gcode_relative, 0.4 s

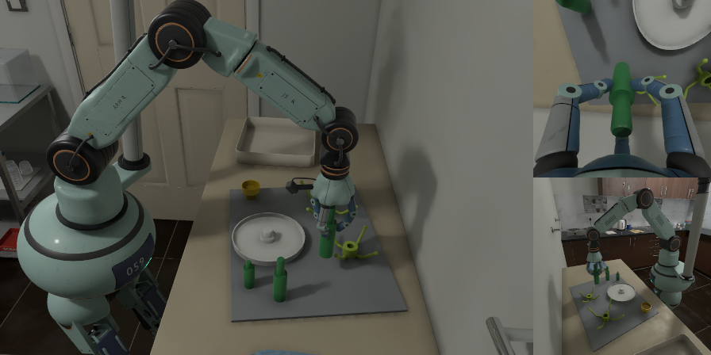R 502 184 153, 0 1 -100, 0 100 1, 28, tips 0 -22 145, 19 11 145, -19 11 145. Base. Camera 725 -581 818, -37 74 -56, 89 45 0

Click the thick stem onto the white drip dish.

G91 G1 X-85.5 Y17.1 Z5.0 A0.0 B0.0 C0.0 S12.9
